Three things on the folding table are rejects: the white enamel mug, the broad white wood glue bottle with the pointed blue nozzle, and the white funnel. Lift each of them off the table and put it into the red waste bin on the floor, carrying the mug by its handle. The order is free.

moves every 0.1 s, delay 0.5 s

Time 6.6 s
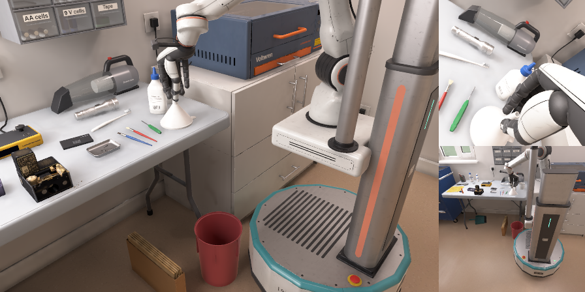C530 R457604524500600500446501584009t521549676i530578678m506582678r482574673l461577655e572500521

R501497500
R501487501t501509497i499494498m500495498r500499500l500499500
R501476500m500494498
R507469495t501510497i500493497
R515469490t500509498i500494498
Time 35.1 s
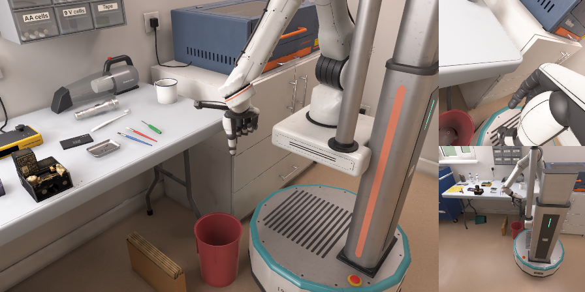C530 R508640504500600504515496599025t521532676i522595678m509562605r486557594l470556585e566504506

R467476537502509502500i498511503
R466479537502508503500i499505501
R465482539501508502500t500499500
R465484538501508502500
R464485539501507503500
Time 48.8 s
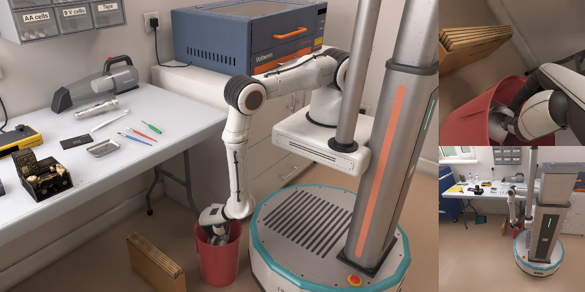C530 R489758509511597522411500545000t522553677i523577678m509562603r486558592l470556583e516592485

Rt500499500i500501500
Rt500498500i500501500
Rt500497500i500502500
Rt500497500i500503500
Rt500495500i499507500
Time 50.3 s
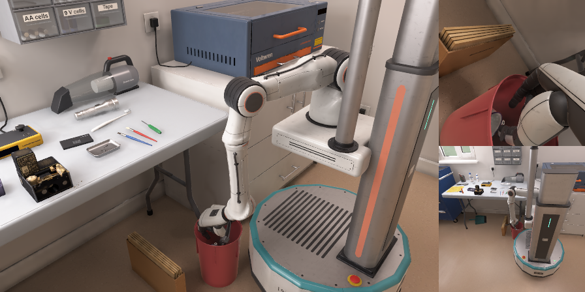C530 R489759509511597522411500545025t521534676i522600677m509562605r486558593l470556584e516592485

R500461500
R500454500t500496500i499504500
R500451500t500492500i499508500
R501451501t500493500
R501451501i500504500
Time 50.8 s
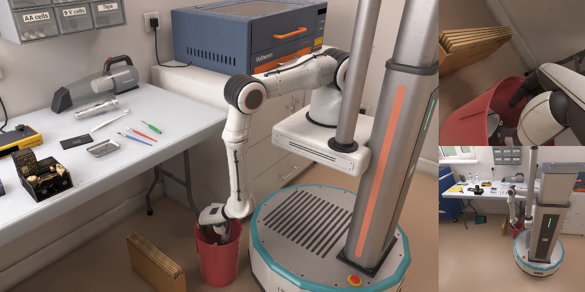C530 R489755509511597522411500545027t521533676i522600678m509562605r486557594l470556584e516590485

R500453501
R500461500
R501470500
R501483501
hold
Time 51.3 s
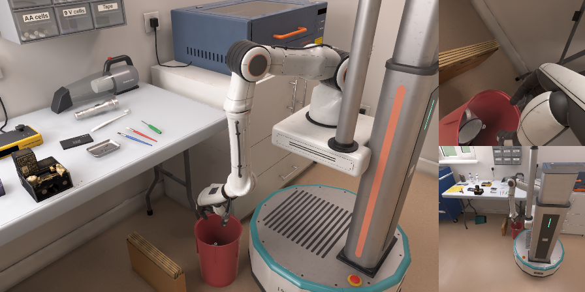C530 R489729509510597521411499545037t521526676i521607678m509562605r486557594l470556584e518566486

hold
hold
hold
hold
hold
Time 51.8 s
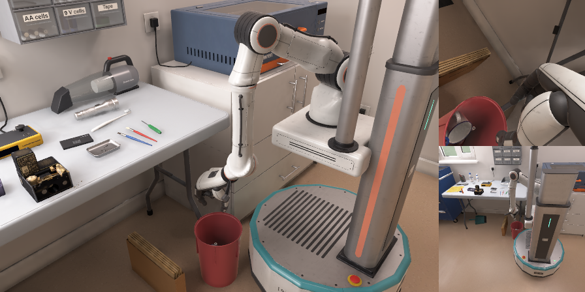C530 R489713509510597522411499545038t521526676i521608678m509562605r486557594l470556584e524548489

hold
hold
hold
hold
hold
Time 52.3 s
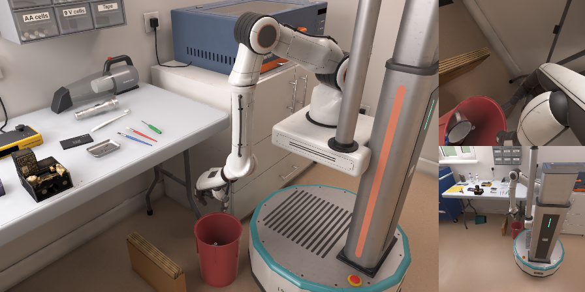C530 R489714509511597522411500545038t521526676i521608678m509562605r486557594l470556584e524548489

hold
hold
hold
hold
hold
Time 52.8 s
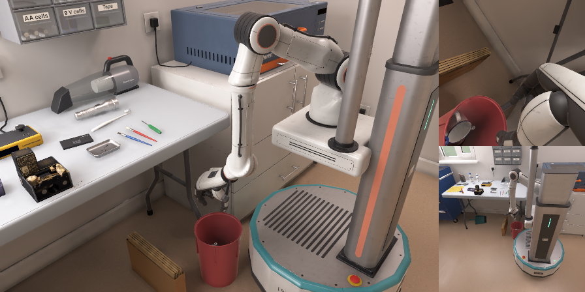C530 R489714509511597522411500545038t521526676i521608678m509562605r486557594l470556584e524548489

done
